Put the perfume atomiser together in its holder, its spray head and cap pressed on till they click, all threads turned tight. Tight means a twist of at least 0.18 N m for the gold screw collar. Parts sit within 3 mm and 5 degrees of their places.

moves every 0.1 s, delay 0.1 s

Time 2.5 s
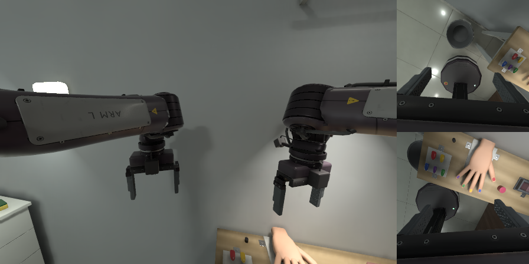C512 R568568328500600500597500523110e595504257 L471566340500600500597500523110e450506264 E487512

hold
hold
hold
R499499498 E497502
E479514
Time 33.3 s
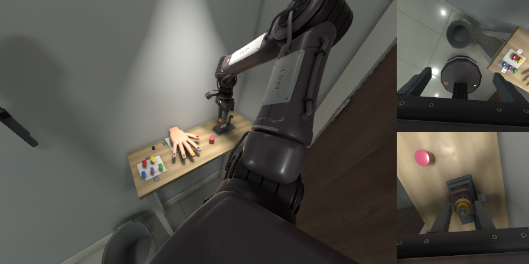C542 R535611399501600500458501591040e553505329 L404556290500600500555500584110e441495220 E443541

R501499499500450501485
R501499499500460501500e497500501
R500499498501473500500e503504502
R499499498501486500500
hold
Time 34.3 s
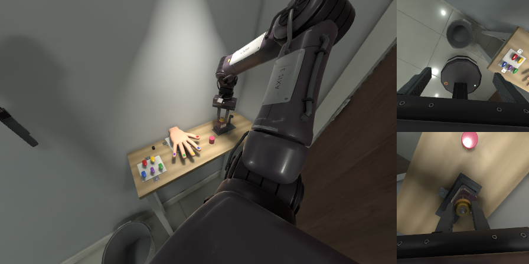C542 R535611399500600500409500541029e555506329 L404556290500600500555500584110e441495220 E443541

R500501499500557500500
R500501498500559500500
R500501498500560500500
R500501498500560501500
R501501498500560501500e508514506
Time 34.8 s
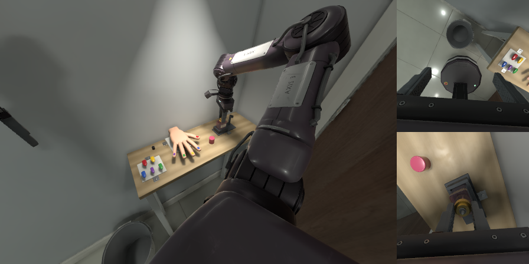C542 R535611399501600500490500600029e563514332 L404556290500600500555500584110e441496220 E443541

R501501498500560500500
R501501498500560500500
R500501498500559500500e505513505
R500501498500559500500e499503503
R500501498500560500500e499503503
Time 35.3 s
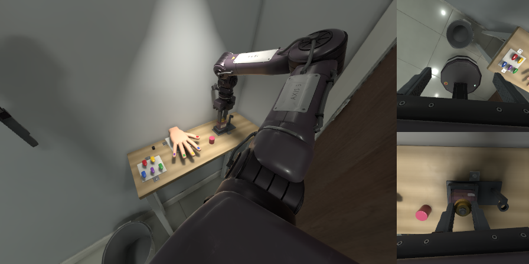C542 R535611399500600500585500552029e568521334 L404556290500600500555500584110e441496220 E443541

R501501498500558500500e499503503
R501501498500550500500
R501501498500540500511
R501501498500523500500
R500500498500508500500
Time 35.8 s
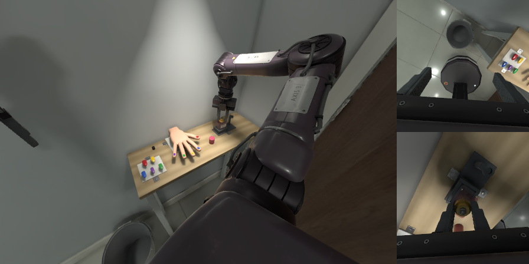C542 R535611399500600500590500456029e570524334 L404556290500600500555500584110e440496220 E443541

hold
hold
R501499499
hold
hold
hold
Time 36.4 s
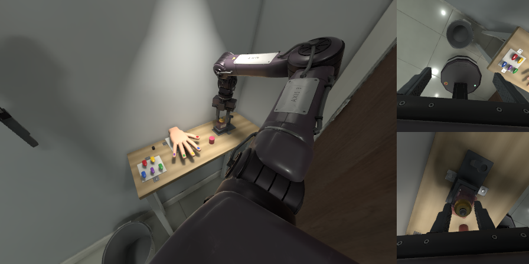C542 R535612399501600500588499453040e570524334 L404556290500600500555500584110e440496220 E443541

R500498498500478500500e494492499
R500498498500456500500
R500497498500449500500
R501498499500448501500e489486498
R501499499500448500500
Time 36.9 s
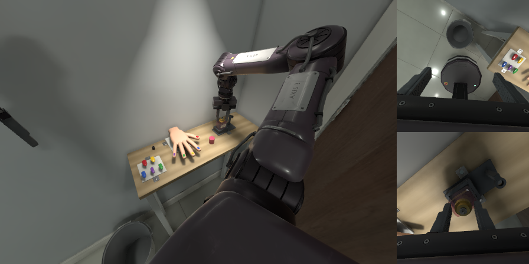C542 R535611399500600500599500513040e567520333 L404556290500600500555500584110e441495220 E443541

R500499498500448500500
R500499498500448500500
R500499499500448500500e485487497
R501499499500448500500
R501499498500448500500
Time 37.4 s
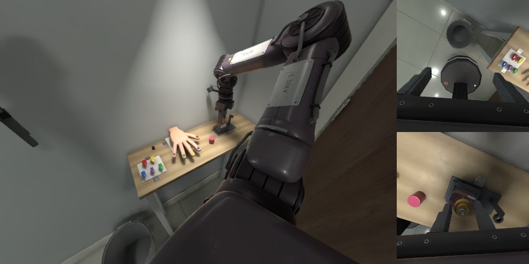C542 R535611399500600500544500590040e561511331 L404556290500600500555500584110e441495220 E443541

R500498499500448500500
R500499499500448500500e482488498
R500499498500448501500e487491499
R501499498500448500500e493496500
R501499499501448500500e498501501
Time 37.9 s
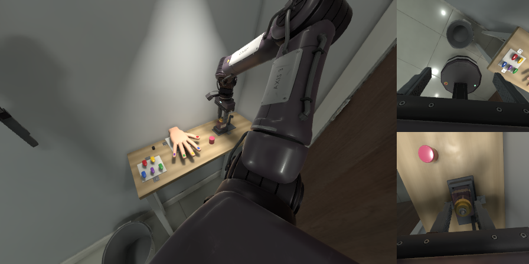C542 R535611398500600499449501586040e553505329 L404556290500600500555500584110e441496220 E443541

R501499499500450500460e500502502
R500499499500461500500
R500499499500473500500e501503503
R500499498500486500500
hold
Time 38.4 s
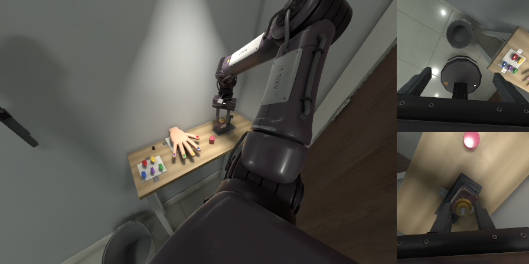C542 R535611399500600500405500530040e553505329 L404556290500600500555500584110e441495220 E443541

hold
R500499498500503500500
R500499498500522500500
R501500499501543500500
R501500499501554500500
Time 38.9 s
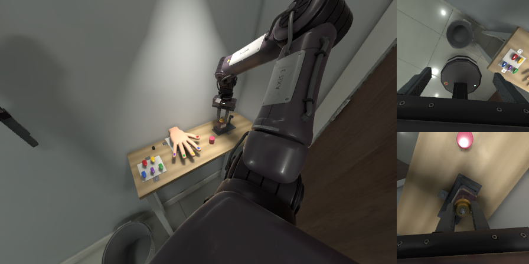C542 R535611398500600500414500550028e555506330 L404556290500600500555500584110e441495220 E443541

R500500499500557501500
R500500499500558501500
R500500499500559500500
R500500498500559500500e511517506
R500500498501559500500e508513504
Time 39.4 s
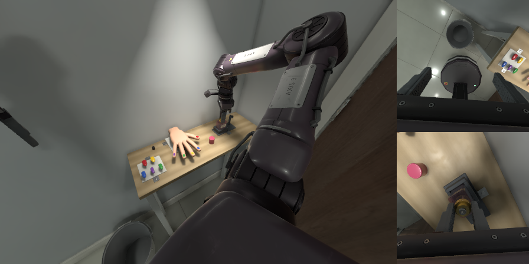C542 R535611399500600500504500600028e564515332 L404556290500600500555500584110e440496220 E443541

R500500499501559500500
R501500499500559501500e507516506
R501500499500559501500e504510504
R500500498500558500500e500503502
R500500498501553500500
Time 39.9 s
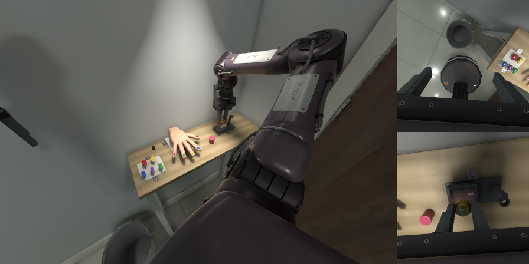C542 R535611399500600500592500540028e568521334 L404556290500600500555500584110e441496220 E443541

R500500498500545500500e498501502
R500500498500527500500
R500500499500511500500
hold
hold
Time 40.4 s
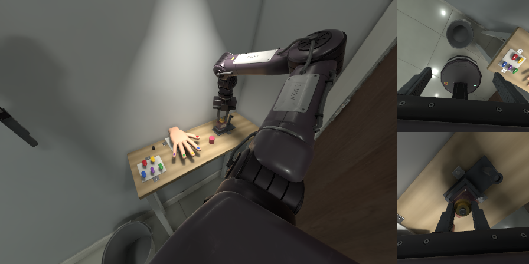C542 R535611399500600500599500488029e568521334 L404556290500600500555500584110e441496220 E443541

R500500499500521500500
R500500499500538500500e503509504
R500499499501528500500
R500499498
hold
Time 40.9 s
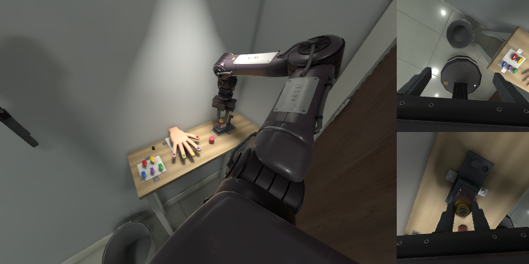C542 R535612399501600500589500454028e569523334 L404556290500600500555500584110e440496220 E443541

hold
R500499498500502501514
hold
R500499498500501500500
hold
hold
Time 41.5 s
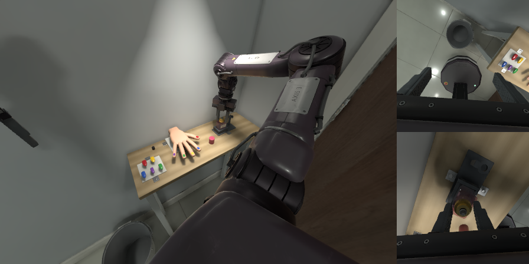C542 R535612398500600500588500453042e569524334 L404556289500600500555500584110e440496220 E443541

hold
hold
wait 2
R500485498
R497473497500499500494e490481494
R481474491501494500500e487479494
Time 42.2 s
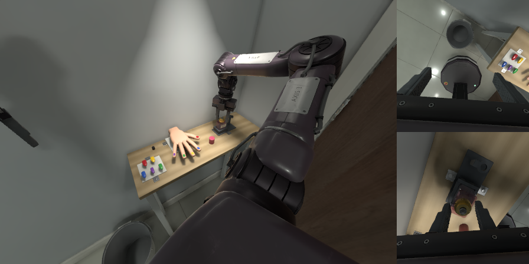C542 R535610398500600500588500453042e569523334 L404556289500600500555500584110e440496219 E443541

R464484483502489499500e488487499
R454492480503487499500e489494503
R452498480503486499500
R451500479503486499500
R451499479503486500500
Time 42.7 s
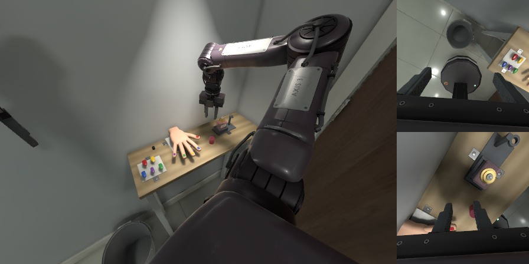C542 R516602391502600504596499471036e563515333 L404556290500600500555500584110e441496220 E443541

R451498478503486500500
R451499478503486500500e477502513
R451499479502487500500e477510517
R451500480502487501500e475512517
R450499480503486501500e471510515
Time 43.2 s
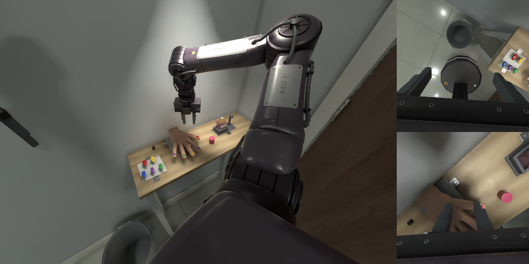C542 R489602380501599510600499496036e552516339 L404556290500600500555500584110e441496220 E443541

R450498479503486501500e467506512
R450498478503486501500e464501507
R450499478503486501500e461496503
R451504479503487502500e460495500
R454511481503487502500e462498498
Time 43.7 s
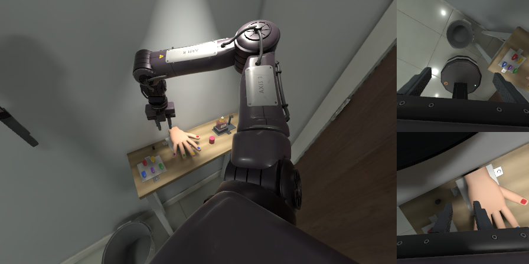C542 R459603368497599516597499525036e530517344 L404556290500600500555500584110e441495220 E443541

R468527486503486502500e472511504
R482539492502486502500e484521511
R493535497502486502500e494519510
R499523499503487502500
R501511499502492501500
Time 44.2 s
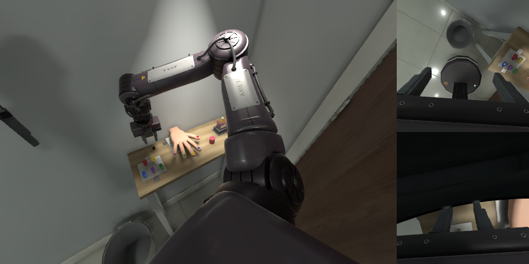C542 R446617363491598518588500547036e523523346 L404556290500600500555500584110e441495220 E443541

R501504499
hold
hold
hold
hold
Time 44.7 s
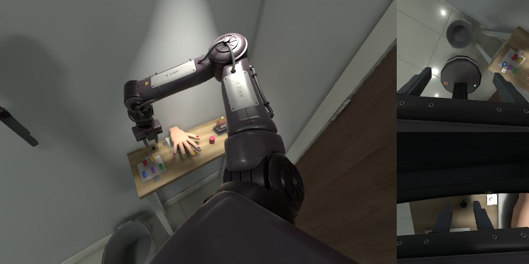C542 R446620363489597519585500553036e523524347 L404556290500600500555500584110e441495220 E443541

hold
hold
R500506499
R501514499
R501517499
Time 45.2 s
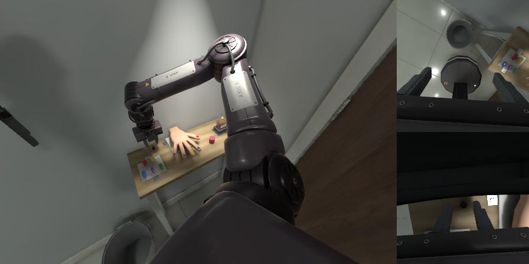C542 R446623364489598519585500553036e523524347 L404556290500600500555500584110e441495220 E443541

R500515499500500501464
R501510499
R501505499
hold
hold
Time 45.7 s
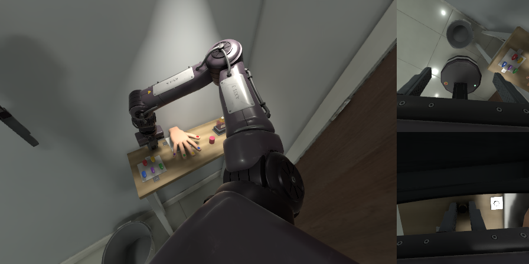C542 R446629364488597519585500553014e522527348 L404556290500600500555500584110e441495220 E443541

hold
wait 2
R500484498
R500469498
R501456498
R503449499
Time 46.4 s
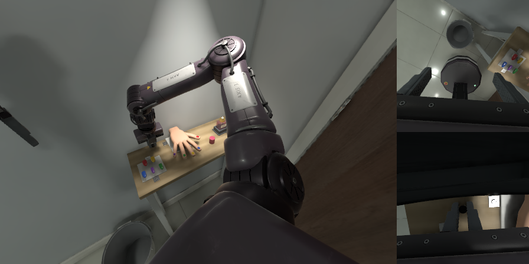C542 R446622363488597519585500553013e524525347 L404556290500600500555500584110e441495220 E443541

R511448503
R522454508
R536471514
R546487518e540502497
R551496519e541501493
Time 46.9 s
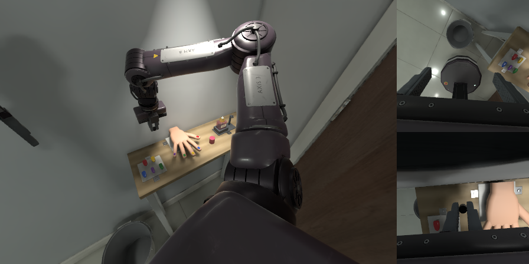C542 R456599368487597519585501553013e537519344 L404556290500600500555500584110e442495220 E443541

R552498519e540499489
R551499519e537498486
R551499519e534497483
R551499519e532501483
R552499519e528497481
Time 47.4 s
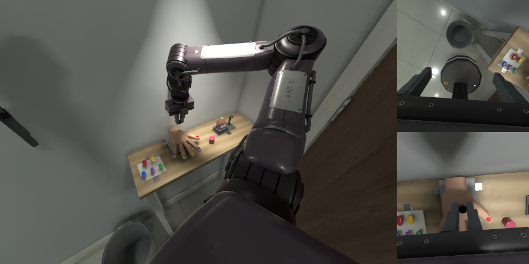C542 R483598378487597519585501553013e560520338 L404556290500600500555500584110e441495220 E443541

R552499520e524495480
R553498520e521496481
R552499519e518498482
R552499519e514497484
R551500519e512500488
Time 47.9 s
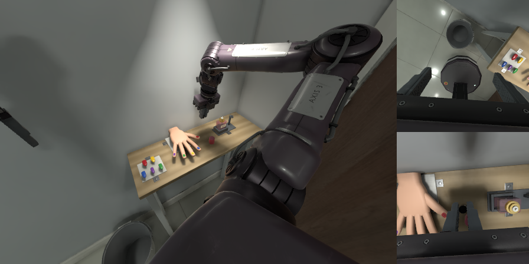C542 R511598390487597519585501553013e575518326 L404556290500600500555500584110e441496220 E443541

R549499518e510502491
R538499513
R524499508
R513499504
R505499501
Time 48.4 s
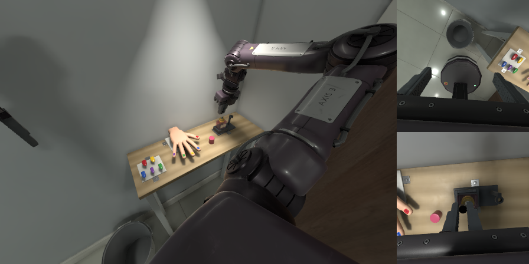C542 R533598399487597519585501553013e579518321 L404556290500600500555500584110e440496220 E443541

R502499499
hold
hold
hold
R499504498
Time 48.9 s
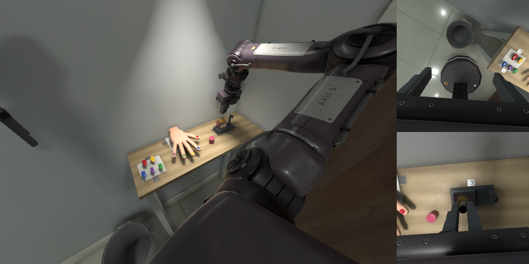C542 R535598399488597519585500553013e580518320 L404556290500600500555500584110e440496220 E443541

R499509498
R500511498
R501509498
R501506498
R500504499
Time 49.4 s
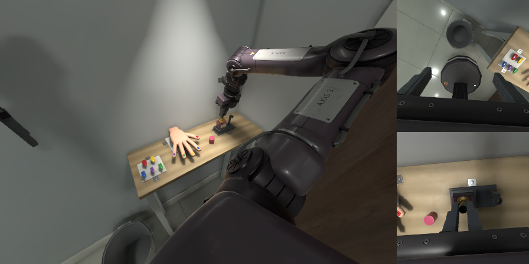C542 R535603399488597519585500553013e580520321 L404556290500600500555500584110e440496220 E443541

R500504499
R500504499
R500505499
R500508499
R500510499
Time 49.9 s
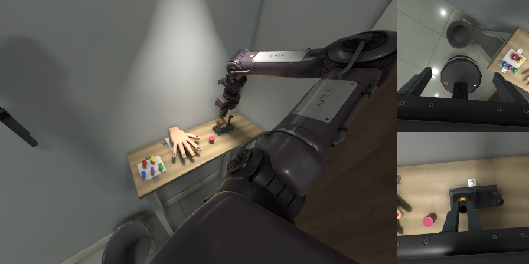C542 R535605400488597520585500553013e580521322 L404556290500600500555500584110e441496221 E443541

R500511500
R500510500
R500511500
R500512500
hold
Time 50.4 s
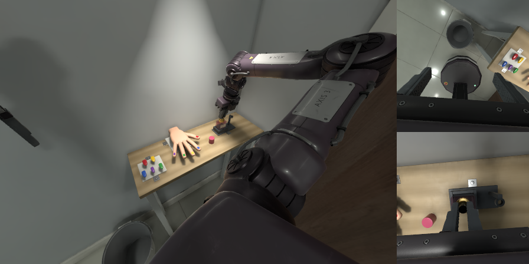C541 R535606401487597520585500553013e580521324 L404556290500600500555500584110e441496222 E443541

hold
R500507499
R501503499
R501499498
R501496498
hold
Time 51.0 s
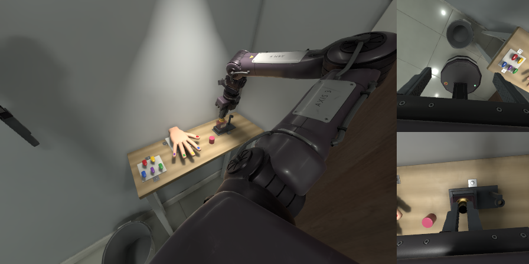C542 R535606399488597519585500553013e581521322 L404556290500600499555500584110e441496221 E443541

hold
R500496497
R500497498
hold
hold
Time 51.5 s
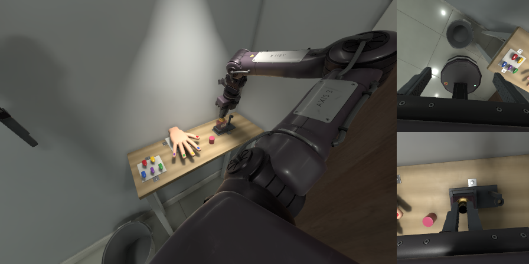C542 R535605399488597519585500553013e581521322 L404556290500600500555500584110e441496220 E443541

R500500499
R500501498500500500519
R501501498
hold
hold
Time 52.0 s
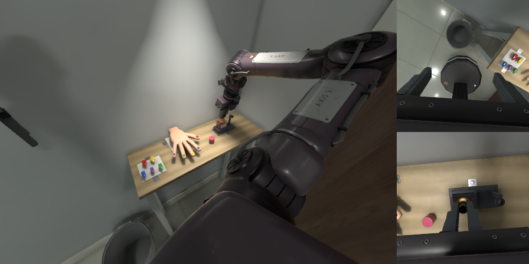C542 R535606399488597519585500553013e581521322 L404556290500600500555500584110e441496220 E443541

hold
hold
R500499499
hold
hold
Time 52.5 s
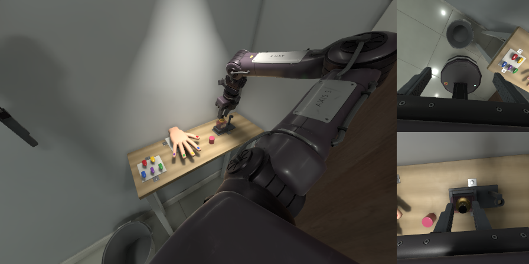C542 R535606399488597519585500553032e580521322 L404556290500600500555500584110e441496220 E443541

R500488498
R499477496500500500518
R492476485498500498500
R484482472496500497500
R478490464496500497500e496492497
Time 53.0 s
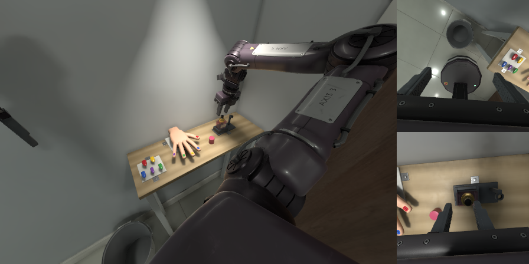C542 R532598395490598517585500553045e580518320 L404556290500600500555500584110e440496220 E443541

R476499461495500497500
R478511462495500497500
R481523467494500497500
R489533479494500497500
R496538490495500497500
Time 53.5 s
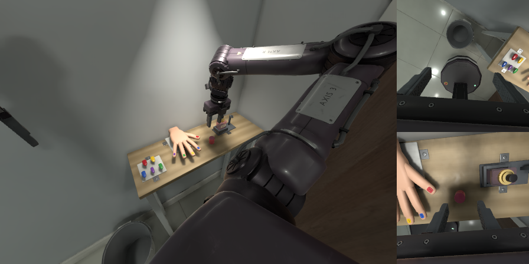C542 R521603377496600507585500553050e579518322 L404556290500600500555500584110e441496220 E443541

R500531496495500497500
R501519497495500498500
R501509497
R500503498
hold
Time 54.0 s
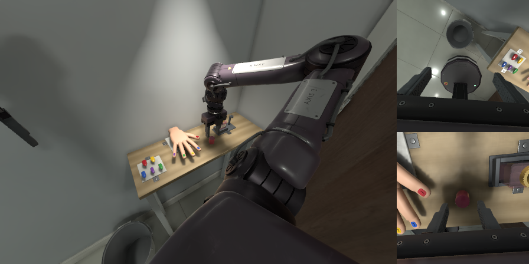C542 R521616375499600500585500553050e575523329 L404556290500600500555500584110e441496220 E443541

hold
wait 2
R501506498500500499500
R501513497
R501517498
R500518499
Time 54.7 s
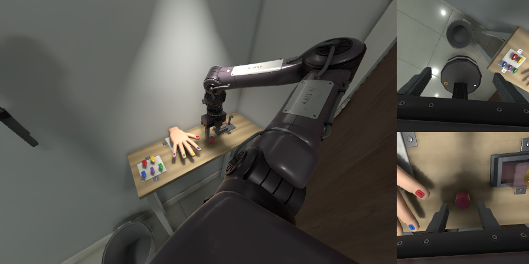C542 R520619375500600500585500553050e575524330 L404556290500600500555500584110e441496220 E443541

R500516498
R501513498500500500460
R501508498500500500460
R500503499501500500460
hold
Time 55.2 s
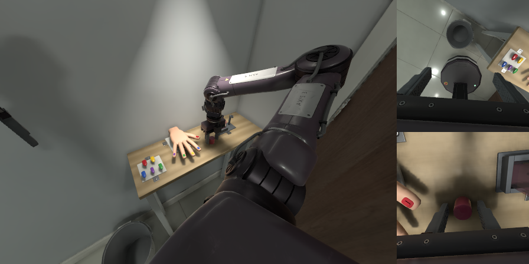C542 R521627375500600499585500553050e574527333 L404556290500600500555500584110e441496220 E443541

R500499499500500500464
hold
hold
hold
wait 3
R501486498
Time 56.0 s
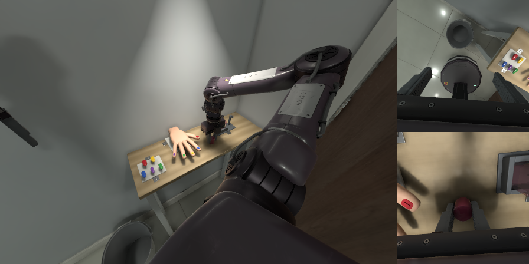C542 R520628375500600500585500553029e574528333 L404556290500600500555500584110e441496220 E443541

R501472498
R500460499e499482490
R501452500e494471485
R503450503e488464482
R506453508e485466483
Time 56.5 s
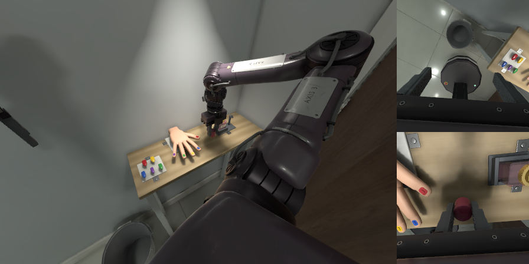C542 R521612375500600500585500552029e574519327 L404556290500600500555500584110e441496220 E443541

R513464520e485478492
R521477533e484489503
R525489540e483497511
R525497539e483501514
R519500529
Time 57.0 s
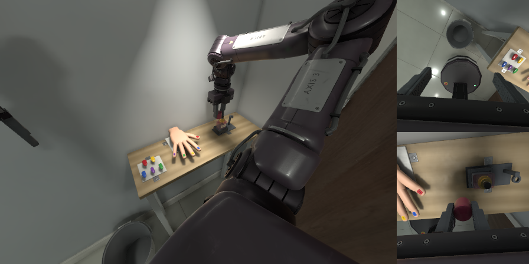C542 R529595389500600499585500553029e566508325 L404556290500600500555500584110e441496220 E443541

R513499517
R507498508
R503498503
hold
hold
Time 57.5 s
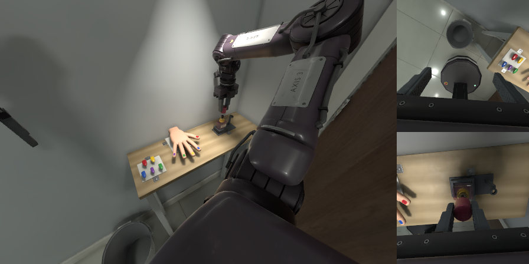C542 R535595399500600500585500553029e562509328 L404556289500600500555500584110e441495220 E443541

hold
hold
R501506497
R501513497
R501516498500500501500
R501516499
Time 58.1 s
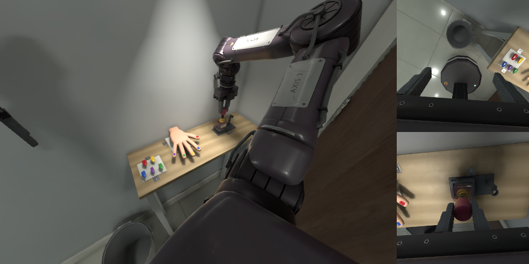C542 R535598398500600500585500553029e563510329 L404556290500600500555500584110e441496220 E443541

R500514499
R500511498
R500508498
R500506498
R500507499
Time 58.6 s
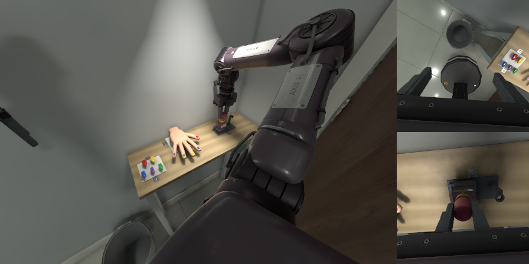C542 R535605398500600500585500553029e565514331 L404556290500600500555500584110e441495220 E443541

R500510499
R500513499
R501516499
R501517499
R501517499
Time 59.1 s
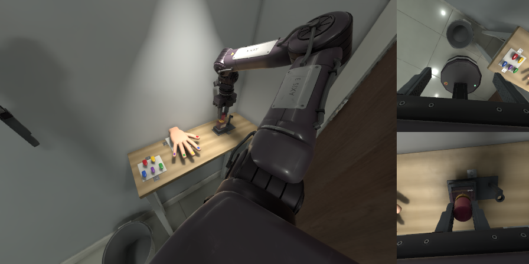C541 R535606400500600501585499552030e565515333 L404556290500600500555500584110e441496222 E443541

R500516500
hold
hold
hold
R501510499
R501505499498499501510
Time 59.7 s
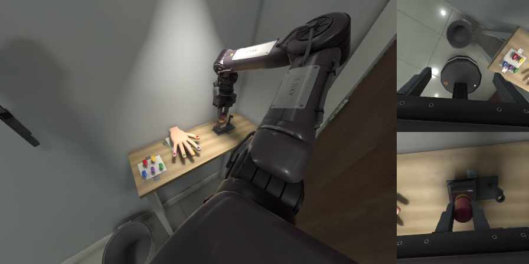C541 R535607400501600502585499552029e565515333 L404556290500600500555500584110e441496222 E443541

R500504499499499501508
hold
hold
R500498498
R500489498500500500500
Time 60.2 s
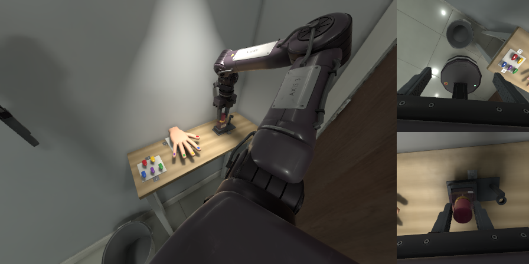C542 R535608398500600500585500553037e565515331 L404556290500600499555500584110e441496220 E443541

R500483498
R500482498
R501484498e493491497
R501491499
hold
